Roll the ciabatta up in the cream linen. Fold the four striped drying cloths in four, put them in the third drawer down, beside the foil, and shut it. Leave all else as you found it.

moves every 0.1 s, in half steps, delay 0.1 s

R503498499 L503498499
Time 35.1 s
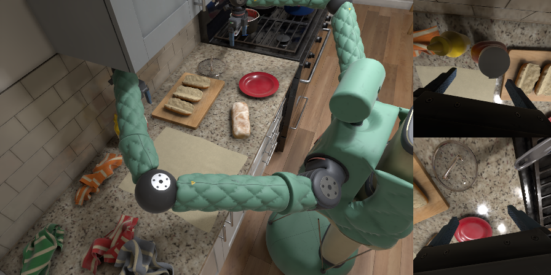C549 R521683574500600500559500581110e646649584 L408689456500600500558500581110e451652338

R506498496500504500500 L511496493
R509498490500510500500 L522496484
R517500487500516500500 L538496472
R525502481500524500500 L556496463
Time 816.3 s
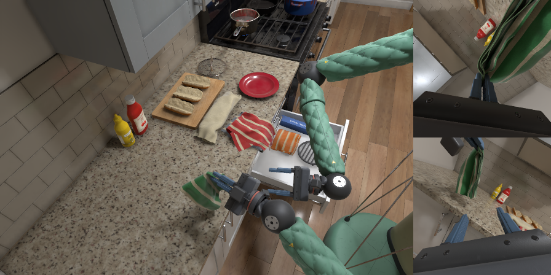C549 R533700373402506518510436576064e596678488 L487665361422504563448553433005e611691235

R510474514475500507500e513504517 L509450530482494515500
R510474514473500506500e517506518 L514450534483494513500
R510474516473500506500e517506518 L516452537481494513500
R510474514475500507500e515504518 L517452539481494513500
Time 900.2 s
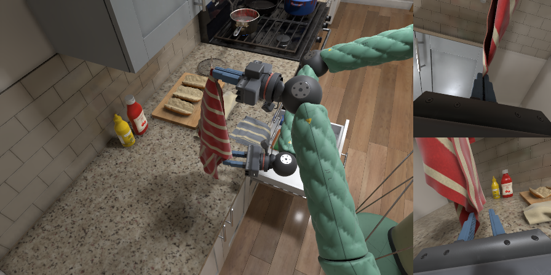C549 R495698397402500519519501598031e602673499 L492598392413500549451500413002e569654257

hold
hold
hold
hold
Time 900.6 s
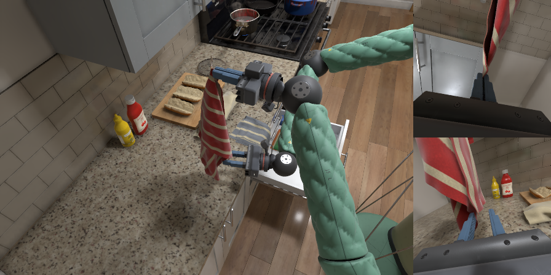C549 R495698397402500519519501598031e602673499 L492598392413500549451500413002e569654257

hold
hold
hold
hold
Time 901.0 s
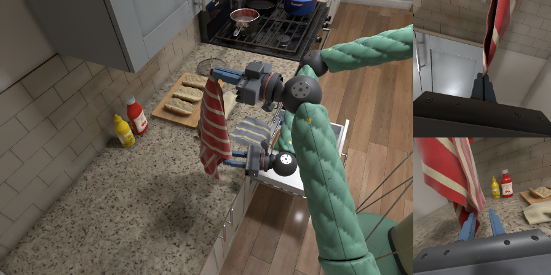C549 R495698397402500519519501598031e602673499 L492598392413500549451500413002e569654257

hold
hold
hold
hold
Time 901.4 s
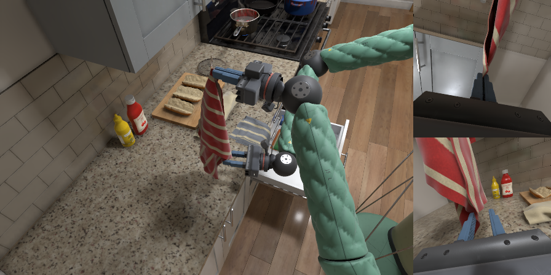C549 R495698397402500519519501598031e602673499 L492598392413500549451500413002e569654257

hold
hold
hold
hold
